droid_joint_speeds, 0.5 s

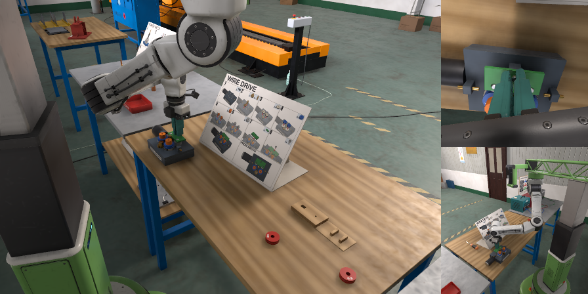R joints -150 60 97 90 -60 -84 -163, 279 446 82, 0 0 -100, 62 -78 0, 8. Torso joints 594. Base. Camera 205 -677 695, 18 83 -52, 98 -21 0

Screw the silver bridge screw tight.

[0.04, 0.13, 0.13, -0.01, -0.12, 0.14, 0.99, 1.00, 0.001, 0.000, 0.000, 0.000]
